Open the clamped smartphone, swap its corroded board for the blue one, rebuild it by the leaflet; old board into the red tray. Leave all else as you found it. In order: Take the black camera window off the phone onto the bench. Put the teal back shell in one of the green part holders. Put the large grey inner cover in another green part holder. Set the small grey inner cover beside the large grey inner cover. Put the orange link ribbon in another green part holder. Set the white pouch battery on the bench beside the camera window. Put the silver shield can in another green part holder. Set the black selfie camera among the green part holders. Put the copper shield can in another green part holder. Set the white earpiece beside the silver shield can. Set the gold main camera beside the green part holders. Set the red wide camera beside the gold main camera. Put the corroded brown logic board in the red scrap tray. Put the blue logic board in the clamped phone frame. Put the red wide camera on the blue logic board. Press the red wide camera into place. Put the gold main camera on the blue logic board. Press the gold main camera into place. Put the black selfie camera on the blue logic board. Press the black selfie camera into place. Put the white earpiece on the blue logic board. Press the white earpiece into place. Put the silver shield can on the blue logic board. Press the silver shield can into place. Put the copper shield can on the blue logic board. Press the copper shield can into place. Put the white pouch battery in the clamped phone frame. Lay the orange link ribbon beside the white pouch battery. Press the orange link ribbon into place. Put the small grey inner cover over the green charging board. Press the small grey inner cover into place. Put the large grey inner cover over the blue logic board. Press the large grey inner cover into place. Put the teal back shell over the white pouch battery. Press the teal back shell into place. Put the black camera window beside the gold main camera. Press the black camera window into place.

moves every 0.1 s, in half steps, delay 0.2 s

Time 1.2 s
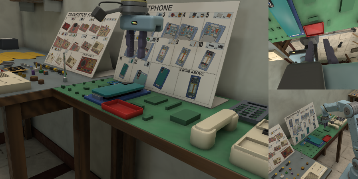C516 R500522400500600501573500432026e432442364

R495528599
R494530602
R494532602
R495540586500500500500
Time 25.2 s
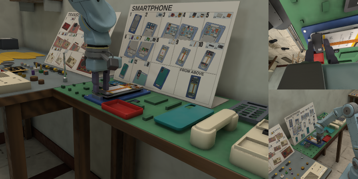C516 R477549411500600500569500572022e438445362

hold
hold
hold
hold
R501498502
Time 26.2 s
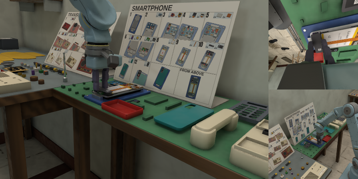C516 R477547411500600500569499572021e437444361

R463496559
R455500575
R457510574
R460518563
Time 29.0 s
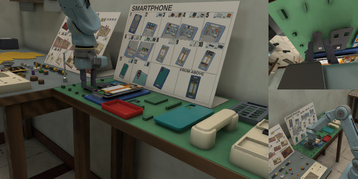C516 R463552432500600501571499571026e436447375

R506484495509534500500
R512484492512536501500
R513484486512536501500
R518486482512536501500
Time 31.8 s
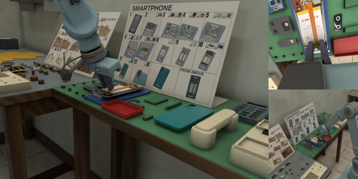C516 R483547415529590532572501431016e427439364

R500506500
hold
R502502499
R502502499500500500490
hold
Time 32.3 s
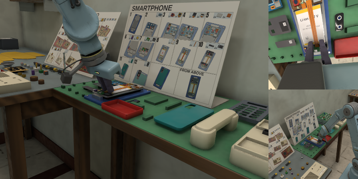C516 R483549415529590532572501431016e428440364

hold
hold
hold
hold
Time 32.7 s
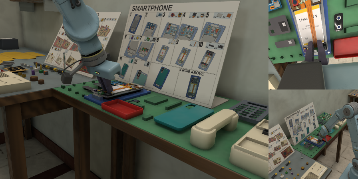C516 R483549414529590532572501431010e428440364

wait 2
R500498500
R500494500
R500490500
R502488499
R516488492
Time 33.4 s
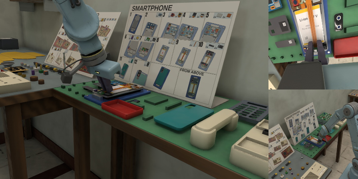C516 R483548414529590532572501431010e427440364

R536492482500500500504
R558496473
R574498464
R582500458
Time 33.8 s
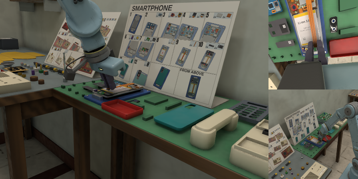C516 R489546412529590532572501431010e431440361

R585500456
R584500457
R584502457
R574510464499498498500
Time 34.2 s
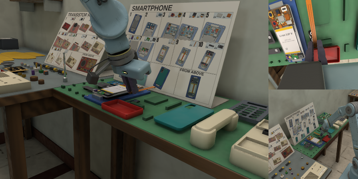C516 R507546403529590532572501431010e441445354

R560516472
R537522481
R519524488
R507516496
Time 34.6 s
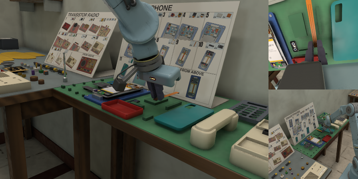C516 R521548396529590532573500431010e450452350

hold
hold
hold
R498504501
R498508501500502500500
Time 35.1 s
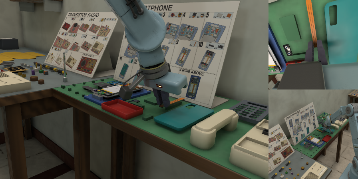C516 R523551395529590531573500431010e451453350

R498508501
R498506501
R500504500
hold
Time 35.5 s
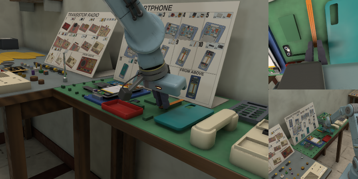C516 R523552395530590531572500431010e452453351

hold
R500500500500500500510
hold
R500500500500500500504
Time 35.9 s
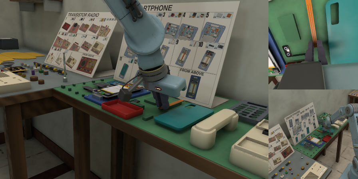C516 R523552395530590531572500431010e452453351

hold
hold
hold
hold
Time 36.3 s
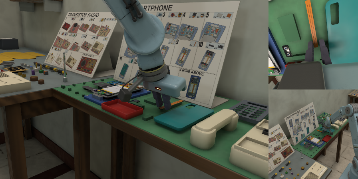C516 R523552395530590531572500431016e452453351

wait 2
R498498501
R498492501
R497484504499500503540
R489474510496500505540
R475468522492500506540
R453472540488500511532
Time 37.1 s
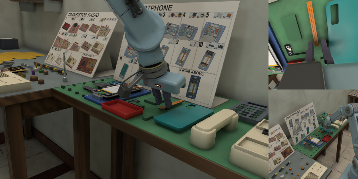C516 R522549396528591530572501431031e450452352

R434484556485500514500
R422492567484500517500
R419496566483500515500
R419500566483500515500
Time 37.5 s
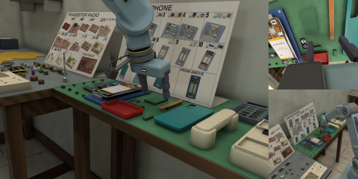C516 R508545407519596521572501431063e441447364

R420498568483500515500
R429500559484500517500
R437506553486498516500
R457516538487498514500
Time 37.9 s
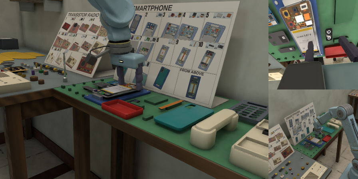C516 R491545421508599508572500430063e435446375

R477518521489500510500
R491514509
R497504504
hold
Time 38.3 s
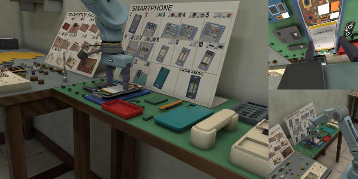C516 R484548427500600501572500431063e435449381

hold
R500504500500498500500
R500510500
R500512500
R500508500
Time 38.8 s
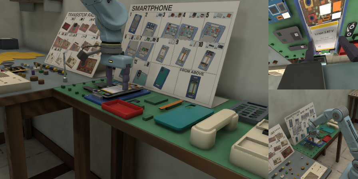C516 R484548427500600501573500431063e435449381

R501504497
hold
hold
R500500500500500500490
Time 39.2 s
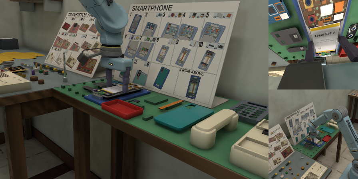C516 R484550426500600501573500431063e436450382

hold
hold
hold
hold
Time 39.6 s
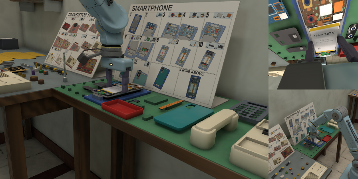C516 R484550426500600501573501431058e436450382

hold
R500500500500500500490
hold
hold
hold
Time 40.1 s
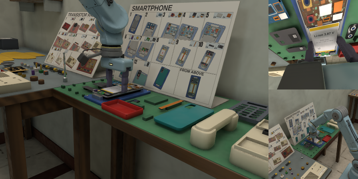C516 R484550426500600501573500431057e436450382

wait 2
R498492501
R503486501
R516480496
R533482490
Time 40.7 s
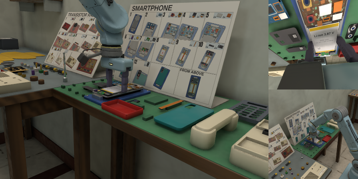C516 R484549426500600501573501431057e435449381

R554486483
R577494479
R588498475
R588502475
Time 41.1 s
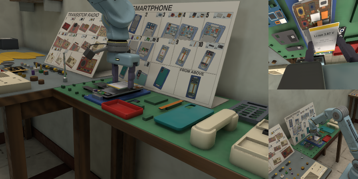C516 R493546424500600501573501431057e440452380

R575510480500500500500
R562518484
R539524489
R520524494
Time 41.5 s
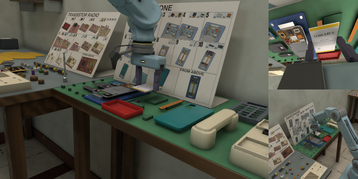C516 R511547419500600501573501431057e451460379

R506520499
R500516500
R498512501
R498506501
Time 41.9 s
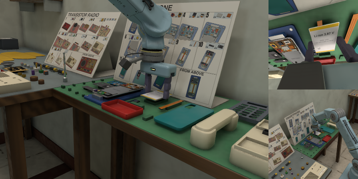C516 R515552418500600501573501431057e453463380

R500502500
hold
hold
R500500500
R500500500500500500510
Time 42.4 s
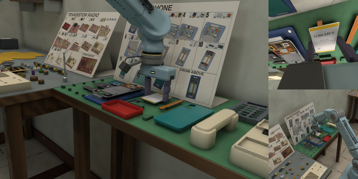C516 R515553418500600501573501431057e454463380

hold
R500500500500500500504
hold
hold
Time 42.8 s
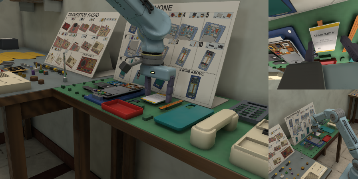C516 R515553418500600501573501431066e454463380

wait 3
R498500501
R498498501
R499492503
R500486500500498500500
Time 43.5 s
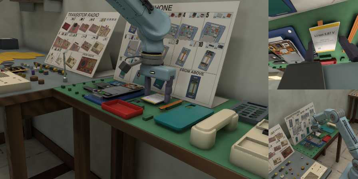C516 R515553418500600501573501431063e454463380

R500486500502490499500
R498488501503482501460
R496490502505474502460
R497488504507466501460
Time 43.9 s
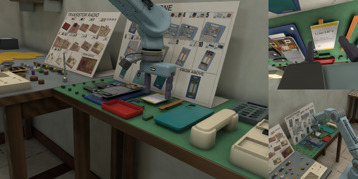C516 R515550419500600502577501437063e453462379

R496486505509464500463e506492472
R491484509509464500500e504492473
R487486509509464500500
R484488513507464501500
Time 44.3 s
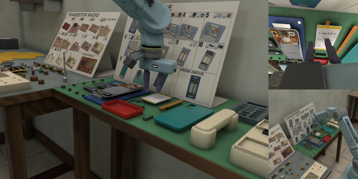C516 R513547420499600508591505459018e454460373

R483490515507464501500
R481492519509464500500
R480494517509464500500
R480496517507464501500
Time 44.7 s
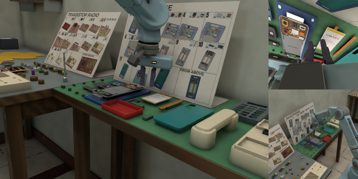C516 R510545423496599513599506486018e454459370

R480498517507464501500
R481500516509464500500
R484500513509464500500
R485502514507464501500
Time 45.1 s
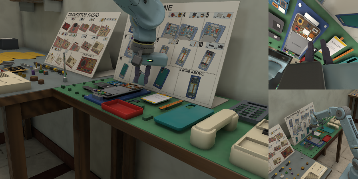C516 R505544427492598517599506514018e455459368

R486502512507462501500
R488504511508464498500
R489504510509464500500
R491506509507464501500
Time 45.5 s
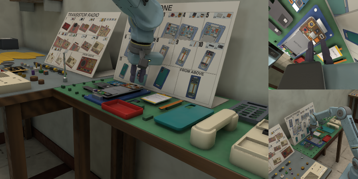C516 R502545429487597519591504541018e457460366

R496508505507464501500
R496508505509464500500
R496506502507470501500
R498506501504478500500
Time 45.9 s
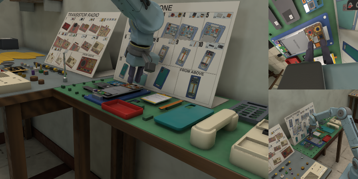C516 R501546431481596521577501564018e460463364

R500504500502488499500
hold
hold
R500504500501500502500
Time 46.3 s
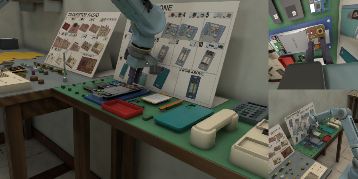C516 R500547430480596521569499572018e462465364

R500510500
R500510500500500500500
R500506500
R501504502
R502502504
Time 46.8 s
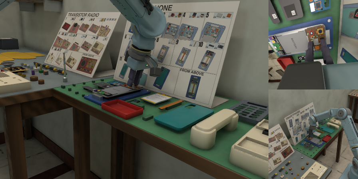C516 R500549431479596521569499572018e462466364

hold
R501500502
R501500502500500500489
hold
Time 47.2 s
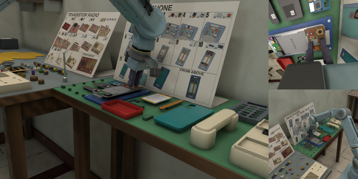C516 R501549431479596521569500572018e463466364

hold
hold
hold
hold
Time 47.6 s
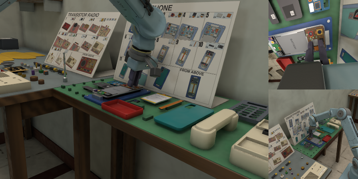C516 R501549431479596521569500572012e463466364

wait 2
R500498500
R500494500
R500490500
R496488502
R479488502
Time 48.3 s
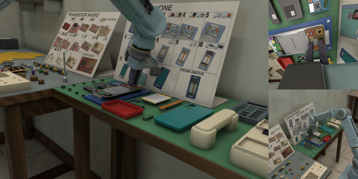C516 R501548431479596521569500572012e462466364

R457490504500500500504
R431492506
R412496509
R399500509
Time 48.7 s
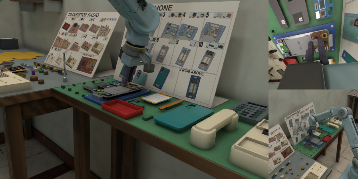C516 R492546432479596521569499572012e458460363

R397500510
R397500510
R395500511
R397500510
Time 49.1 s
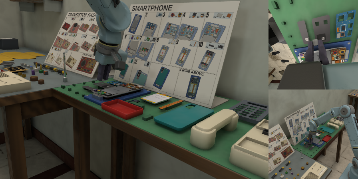C516 R470546434479596521569499572012e448451363

R403500509
R412508509
R428516508
R454524506
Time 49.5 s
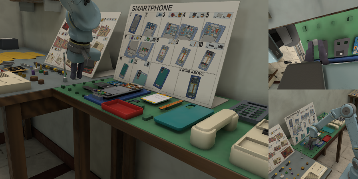C516 R449546436479596521569500572012e438446366

R477524503
R493516499
R497506499
hold
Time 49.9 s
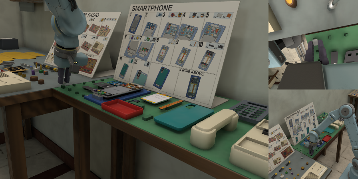C516 R442551436479596521569500572012e437446368

hold
R501504502
R501508502
R501508502
R502506499502500499500
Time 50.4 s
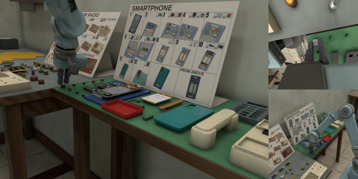C516 R442552437479596521569500572012e438446369

hold
hold
R500502500
hold
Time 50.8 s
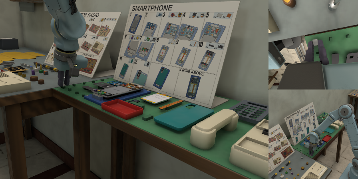C516 R442553437479595521569499572012e438447369

R500502500500500500510
hold
R500502500500500500505
hold
hold
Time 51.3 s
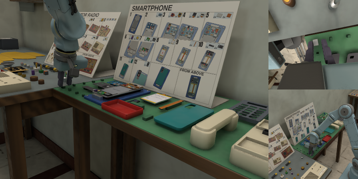C516 R442553437479595521569499572019e439447369

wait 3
R499498498
R499496498
R497492499
R500486500497500499500
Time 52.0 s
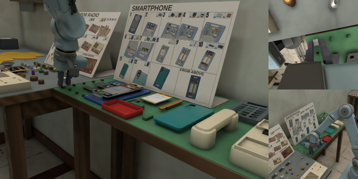C516 R442552436479595521569499572018e438446369

R513474500494500496500
R533466499491500491500
R563472497486500485500
R588484495482500482500
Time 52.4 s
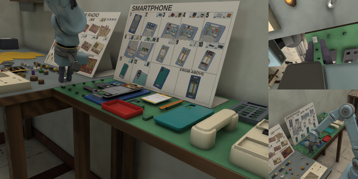C516 R445547436483597518569499572018e435444368

R602494497481500481500
R605496495481500481500
R606496497480500479500
R608498496480500479500
